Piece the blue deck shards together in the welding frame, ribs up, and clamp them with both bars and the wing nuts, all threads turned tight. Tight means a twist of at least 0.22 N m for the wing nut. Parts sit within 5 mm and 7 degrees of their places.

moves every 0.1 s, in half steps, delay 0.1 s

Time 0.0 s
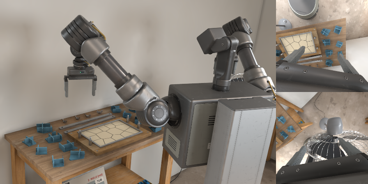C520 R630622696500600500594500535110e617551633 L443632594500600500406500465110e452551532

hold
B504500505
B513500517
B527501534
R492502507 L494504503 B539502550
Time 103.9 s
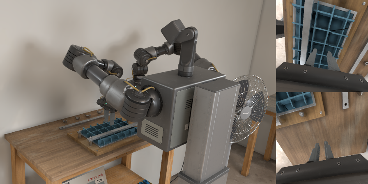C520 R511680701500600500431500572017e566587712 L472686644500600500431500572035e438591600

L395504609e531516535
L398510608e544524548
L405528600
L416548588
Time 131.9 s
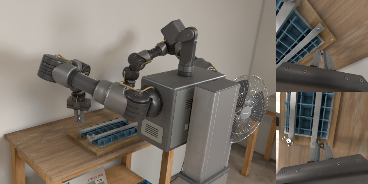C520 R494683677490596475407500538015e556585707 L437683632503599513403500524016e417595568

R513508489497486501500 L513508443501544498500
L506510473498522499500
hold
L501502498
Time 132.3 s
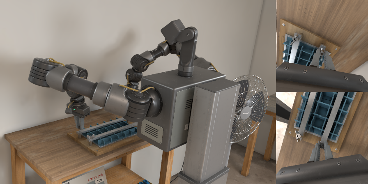C520 R499684674493596472403500523015e557585707 L440685619508599513416500555016e414596556

hold
hold
hold
L500502500
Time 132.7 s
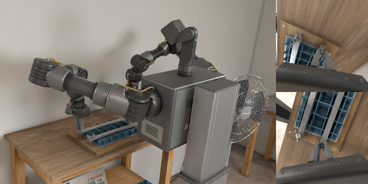C520 R499684674493596471403500524015e557585707 L440685618508599512417500555016e414596556

R500502500 L500502500
R498506499 L499506497
R498510499501500498500 L498510499
R500510500 L500512500
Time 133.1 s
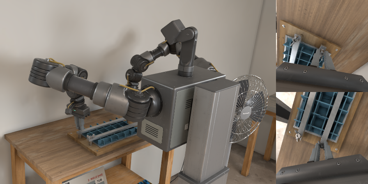C520 R499685674493596471403500524015e557585707 L440685618508599512417500555016e414596556

R500508500500504500500 L500510500501504498500
R500504500499522502500 L501506498500522500500
R498502499500548500500 L501504498500546500500
R497502501500578500500e532514520 L501504498500578500500
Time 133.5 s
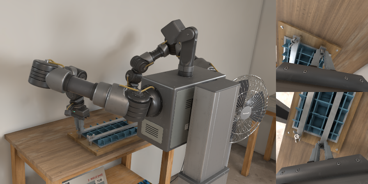C520 R499686674492596472404500528015e557586708 L440687618509599513419500559015e414598556

R497502501500604500500 L501504498500604500500
R497502501500616500500e521508512 L501504498500618500500e512482532
R499502502500616500500 L501504498500618500500
R499502502499596502500e490496494 L501504498500598500500
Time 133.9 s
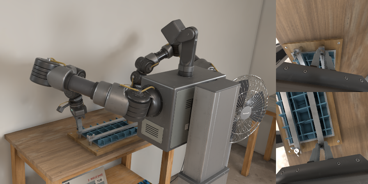C520 R499686674477596482439500579015e562589711 L440687618514599505468500595015e415596560

R499502502499572502500 L501504498500574500500
R500502500500542500500 L501504498500544500500
hold
hold
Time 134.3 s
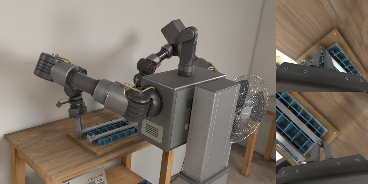C520 R498686674471596496485500599015e560588710 L440687618515599497520500598015e417593565

hold
L500500500
hold
hold
hold
R500502500500500500523 L500500500500500500523
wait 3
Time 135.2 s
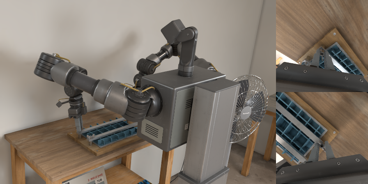C520 R498687674471596497487500599028e560588710 L440687618515599497521500598021e417593565

hold
hold
R498496503499500497500 L500496504501500503500
R491490516500500488500 L497490517502500508500
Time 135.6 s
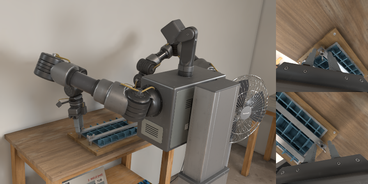C520 R498687674471596496487500599038e560588710 L440687618515599497521500598038e417593565

R483486522503498479500 L489486528503500515500
R469490519507496467500 L473490528504496521500
R462496515506492464500 L466496527504492521500
R467498530507484467500 L479498537504484514500
